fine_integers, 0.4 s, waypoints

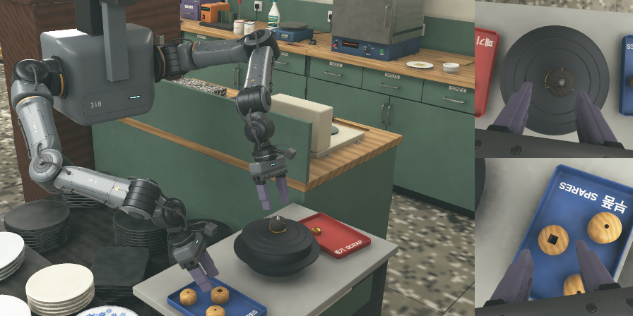R 684 -70 65, 37 33 -87, 66 -75 0, 55. L 641 187 190, 37 1 -93, 2 -100 0, 55. Base. Camera 1699 -789 921, -72 57 -39, 62 79 1
68356,-6969,6540,-26807,-10183,-7142,5534,64139,18691,18993,-30818,-284,-5865,5530,0,0,0

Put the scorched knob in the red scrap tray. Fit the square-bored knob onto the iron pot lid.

68323,-6923,6515,-26808,-10171,-7139,5534,64247,17782,18890,-30795,129,-5989,5530,-5,10,1
